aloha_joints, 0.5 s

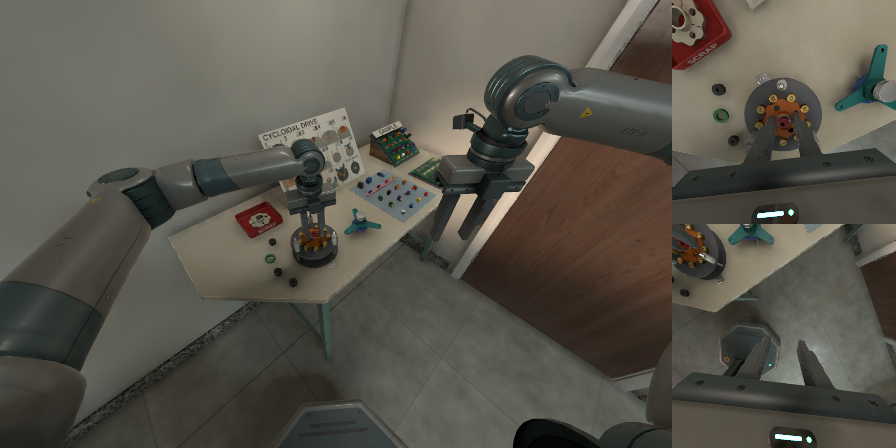R joints 106 56 -84 131 -71 98 -104, 439 -264 1008, 0 0 -100, 0 -100 0, 50. L joints 84 18 -87 91 84 -91 90, 619 30 833, 0 0 -100, 29 -96 0, 33. Torso joints 619. Base. Camera 137 -7 1348, 71 -5 -70, -7 -100 0
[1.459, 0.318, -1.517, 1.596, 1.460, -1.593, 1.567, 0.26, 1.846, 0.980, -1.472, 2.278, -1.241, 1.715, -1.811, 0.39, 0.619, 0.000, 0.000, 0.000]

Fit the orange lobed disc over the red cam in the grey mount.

[1.458, 0.317, -1.518, 1.593, 1.460, -1.594, 1.565, 0.37, 1.846, 0.980, -1.472, 2.278, -1.241, 1.715, -1.811, 0.39, 0.619, 0.000, 0.000, 0.000]
